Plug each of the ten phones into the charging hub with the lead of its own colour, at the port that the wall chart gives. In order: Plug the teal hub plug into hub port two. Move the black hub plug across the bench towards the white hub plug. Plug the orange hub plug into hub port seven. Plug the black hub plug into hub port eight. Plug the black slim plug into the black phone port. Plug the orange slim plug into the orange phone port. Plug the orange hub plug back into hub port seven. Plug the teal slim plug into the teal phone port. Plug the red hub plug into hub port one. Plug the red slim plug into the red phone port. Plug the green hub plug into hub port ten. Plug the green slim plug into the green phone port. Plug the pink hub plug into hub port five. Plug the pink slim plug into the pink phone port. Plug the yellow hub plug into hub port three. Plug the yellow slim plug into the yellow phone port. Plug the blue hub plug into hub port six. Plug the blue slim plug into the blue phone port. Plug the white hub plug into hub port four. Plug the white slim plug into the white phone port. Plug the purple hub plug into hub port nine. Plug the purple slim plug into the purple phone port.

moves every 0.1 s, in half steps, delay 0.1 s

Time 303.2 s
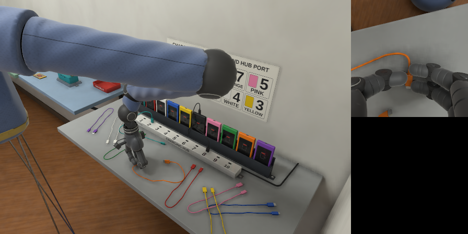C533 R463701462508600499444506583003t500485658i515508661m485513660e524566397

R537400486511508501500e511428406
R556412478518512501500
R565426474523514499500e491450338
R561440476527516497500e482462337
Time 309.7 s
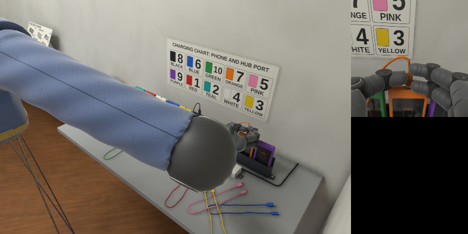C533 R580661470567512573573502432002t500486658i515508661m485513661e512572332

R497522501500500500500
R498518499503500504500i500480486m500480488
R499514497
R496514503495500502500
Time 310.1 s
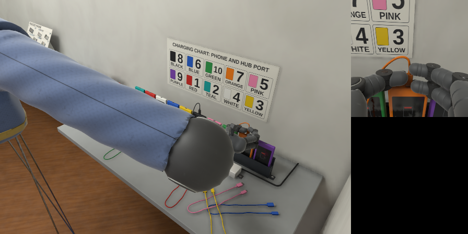C533 R580662470567511573573503432002t500486659i515508662m485513661e512573333

R493516505486500497500
R494514503486500497500
hold
R494514499
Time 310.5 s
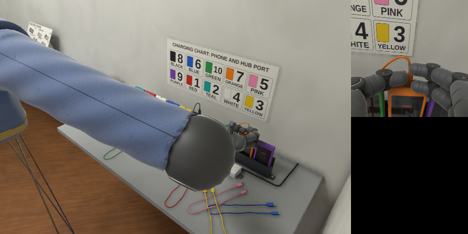C533 R580663470568516572573497432002t500486658i515508662m485513661e512571332

hold
hold
R494504499t500519487i500483488m500482489
R494498499t500510493i500494493m500491494
R495496502t500498499i500506497m500502498
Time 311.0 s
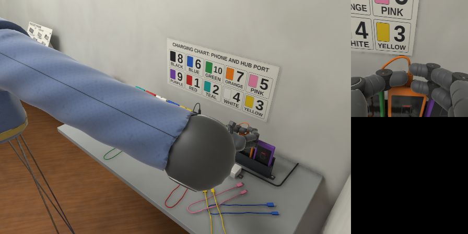C533 R580663470568516572573496432002t500486658i515508662m485513661e512571331

Rt500493501i500511499m500506499
Rt500492501i500512499m500507499
Ri500508501m500507501
Rt500498500i500503500m500503501
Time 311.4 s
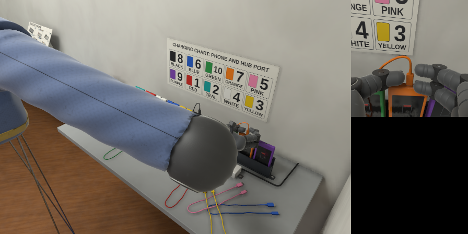C533 R580663470568516572573497432016t500480659i515519660m485519659e512571331

Rm500500501
Ri500499500m500499500
hold
R495496497
R486492488
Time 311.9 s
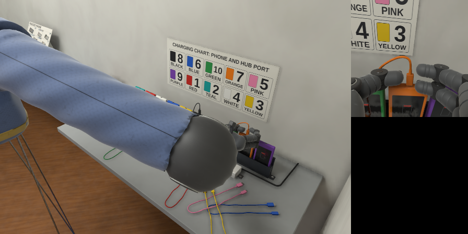C533 R580663470568516572573497432018t500479659i515520660m485520660e512571331

R471488475498500499500
R444482457497498496500e486482463
R420478447493496492500
R416480454471492475500
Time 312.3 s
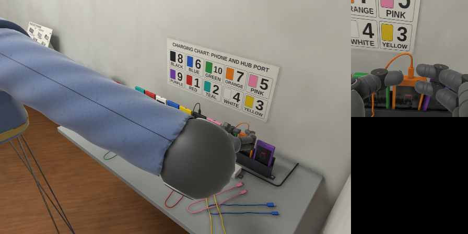C533 R572660463567516572573495432018t500479659i515519660m485520660e510569326

R422490468445486456500
R435492485432478446500
R447498493424474447500e490464472
R455498495422470448500e490460472
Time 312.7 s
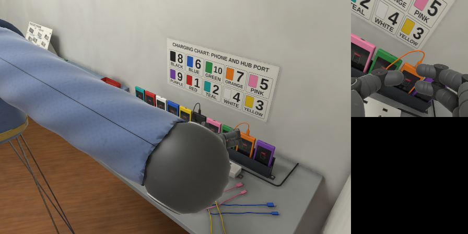C533 R557659457566524572571449452018t500479659i515519660m485520660e506564316

R457498499422466450500e489464474
R460500498423464453500e488466473
R462500499425460454500e488468475
R464502503426456457500e492472482
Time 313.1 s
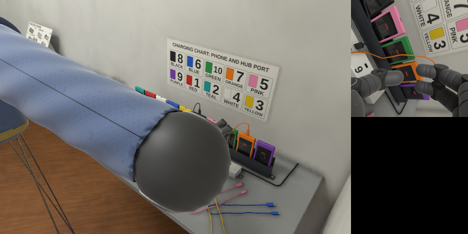C533 R549660457560541569550414507018t500479659i515519660m485520660e504556311

R466502504427452458500e495474488
R467502507429448459500
R467502507431444460500
R467504507432440462500
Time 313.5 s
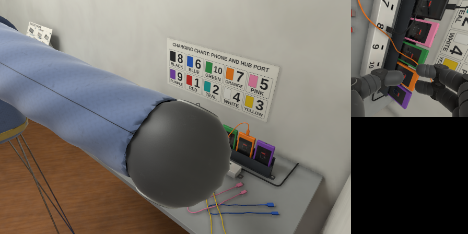C533 R542662458552557563509422562018t500479659i515519660m485520660e503551309

R467504507435438464500
R467506507438436468500e519478527
R467506509440432469500e526476535
R468506512443428471500e528478541
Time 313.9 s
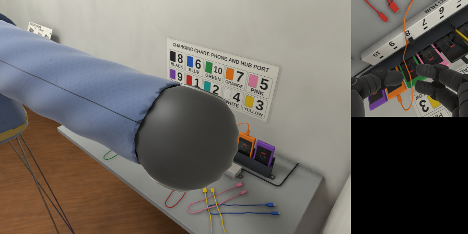C533 R535664459542572556458461582018t500479659i515519660m485520660e505548312

R466508511444426474500e530482549
R466508511447424475500e534478555
R466510511451420477500e533476560
R465510513453418481500
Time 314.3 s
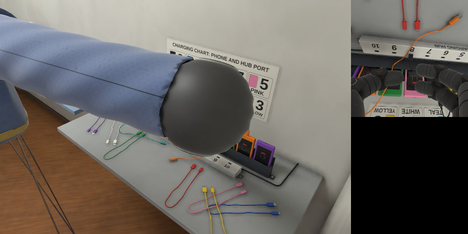C533 R528666460530584546416501553018t500479659i515519660m485520660e511544322

R464510515455416482500
R466514516459414484500
R466514516463412489500e530476578
R464516515466410491500e530476583
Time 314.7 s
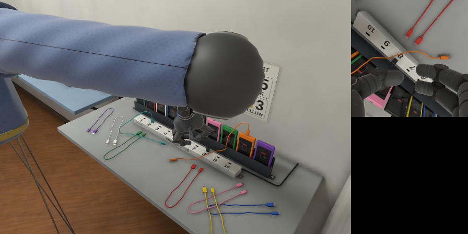C533 R522670462517593534403521491018t500479659i515519660m485520660e517539335

R464516516470410492500e525476583
R462518515472408496500e523482586
R464518516476406498500e521480587
R461520517479406500500
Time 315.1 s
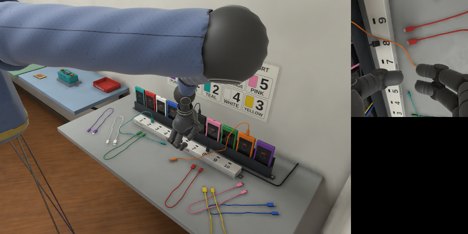C533 R514674465503598521432517429018t500479659i515519660m485520660e523534352

R459524516483406502500
R456528517485406506500e511530570
R455532519489412508500
R454538518494430506500
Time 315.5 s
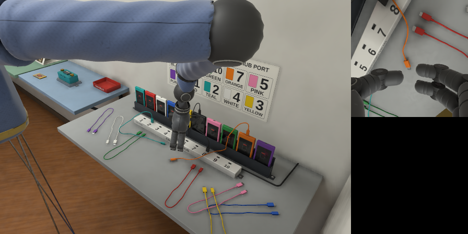C533 R506680468491599508492507401018t500479659i515519660m485520660e526534370

R458536518499452502500e504540543
R467534509500474500500
R481524505
R492510502
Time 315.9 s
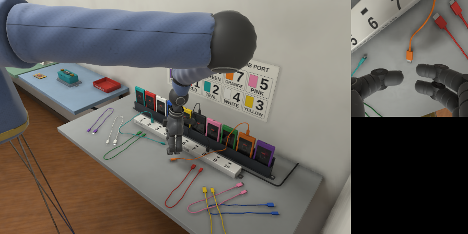C533 R499688471488599503522506403018t500479659i515519660m485520660e527541380

hold
hold
R503506504498500499500
R511518506496498500500
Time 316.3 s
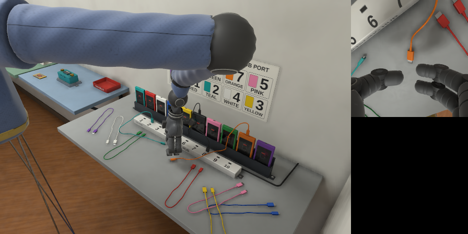C533 R498689471488599503522506403018t500479659i515519660m485520660e527542380

R518534510494496499500
R521544512492496498500
R516548509e498540529
R507542504496498498500e497550510
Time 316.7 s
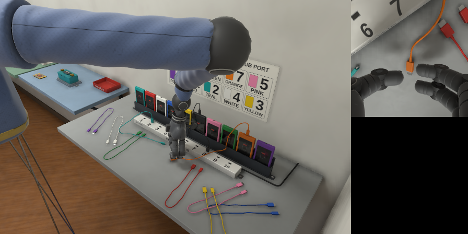C533 R502697473488599498525501403018t500479659i515519660m485520660e527546388

R503530499e496544498
R500516500e498522499
R497504501
R497500501
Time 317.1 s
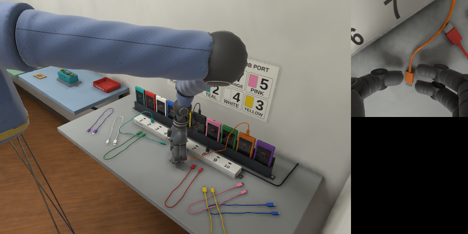C533 R503703473489599497525500403018t500479659i515519660m485520660e527553389

hold
hold
hold
R498500499499502497500
R498504499499504497500
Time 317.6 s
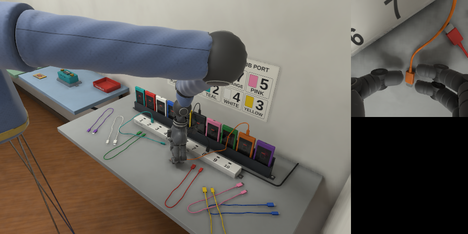C533 R503703473489599497525500403018t500479659i515519660m485520660e527553389

R498506499
R497506501
R497506501
R497506501
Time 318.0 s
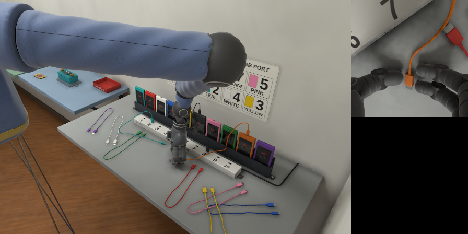C533 R504705473490599497523499403018t500479659i515519660m485520660e526554390

R496504498
R496504500
R497506501
R497496501
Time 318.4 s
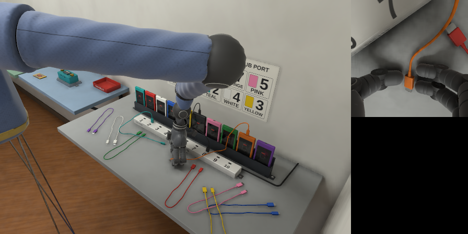C533 R504706473490599497523499403018t500479659i515519659m485520660e526555390

Ri500501502
hold
hold
hold
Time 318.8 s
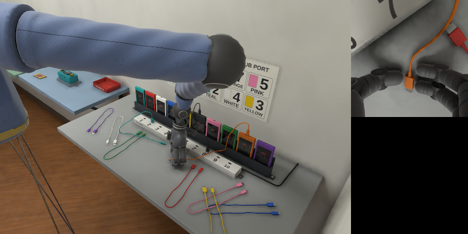C533 R504706473490599497523499403018t500479659i515519660m485520660e526555390

hold
Rt500502500i500499500m500498500
Rt500505500i500495500m500495500
hold
Rt500504500i500495500m500495500
Rt500498500i500495500m500500499
Ri500495500m500501500
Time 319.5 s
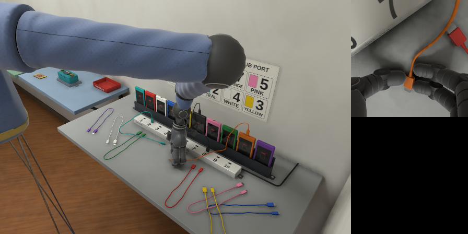C533 R504706473490599497523499403010t500483659i515515660m485516661e526555390

Ri500495500
Ri500495500
Ri500495500
Ri500495500
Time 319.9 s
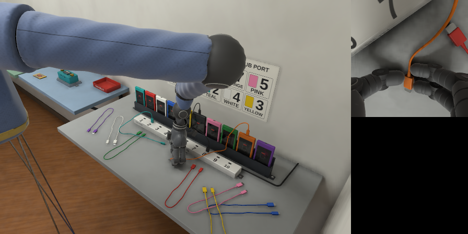C533 R504706473490599497523499403010t500480659i515510660m485517660e526555390

Ri500495500
Rt500502499i500499499m500499499
Rt500505498i500498498m500497498
hold
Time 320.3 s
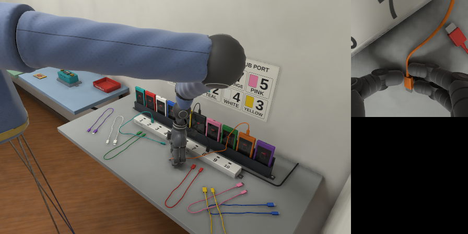C533 R504706473490599497523499403009t500480659i515506660m485517660e526555390

Rm500497499
Rt500503499
Rt500504499i500498499m500497500
hold
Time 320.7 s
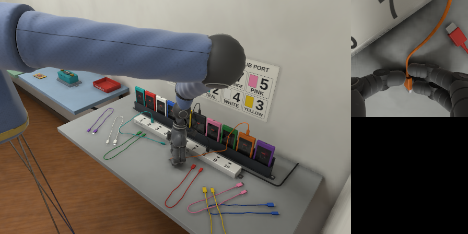C533 R504706473490599497523499403006t500482658i515506659m485515659e526555390

Rt500505498i500497499m500497499
Rt500505498i500496499m500496499
Rt500506497i500495498
Rt500507497m500495499
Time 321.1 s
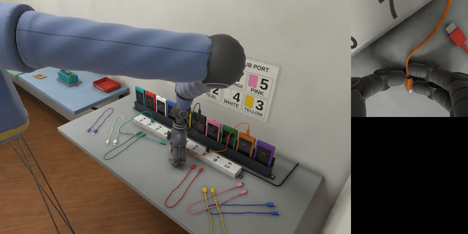C533 R504706473490599497523499403005t500483658i515506660m485515659e526555390

Ri500495497m500495498
Rt500508496m500494498
Ri500494497
Rt500509495m500494498
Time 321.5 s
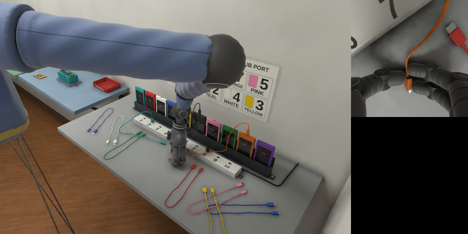C533 R504706473490599497523499403004t500483659i515505659m485514659e526555390

Ri500494497m500494498
R497496501t500510495i500493497m500493498
R497494501t500511494i500493496
R497492501i500492496m500493497
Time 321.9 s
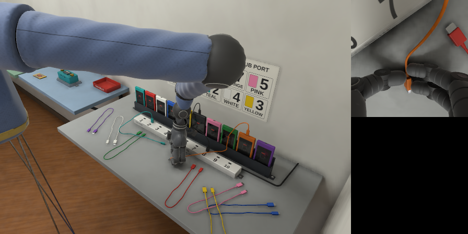C533 R504706473490599497523499403003t500483659i515504659m485513659e526555390

Rt500512493m500492497
hold
hold
hold
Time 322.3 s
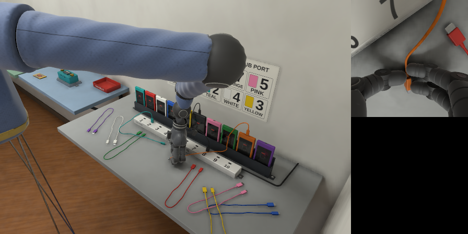C533 R504706473490599497523499403002t500484659i515504660m485512659e526555390

Rt500507495i500499498m500497499
Rt500500498i500509500m500504501
Rt500495499i500515500m500507501
Rt500495500i500514500m500507501
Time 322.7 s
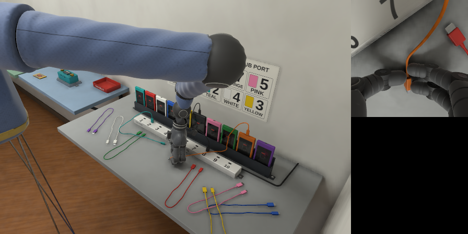C533 R504706473490599497523499403004t500484659i515507660m485513659e526555390

Rt500495500i500510500m500505501
Rt500498500i500504500
Rm500501500
Ri500499500
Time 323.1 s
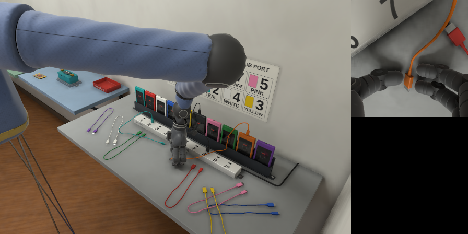C533 R504706473490599497523499403019t500479658i515520660m485520660e526555390

Rt500501500m500499500
hold
hold
hold
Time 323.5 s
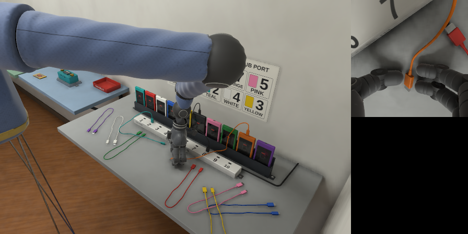C533 R504706473490599497523499403018t500479658i515520660m485520660e526555390

R496474500
R492448498
R482428495
R473422492
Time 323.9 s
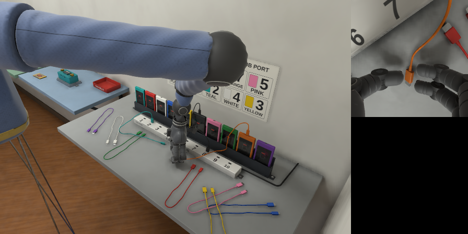C533 R503701473490599497523500403017t500479658i515519660m485519660e527552388

R473438494500500500500
R479460497
R488482498
hold
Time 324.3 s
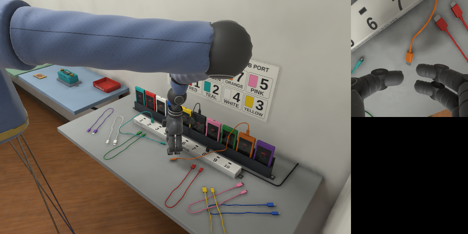C533 R498689472490599498523500403017t500479658i515519660m485519660e527546384

hold
hold
R507510504500504496500t500495500i500505500m500505500e500504504
R518526505501508489500t500494500i500506500m500506500e500514509
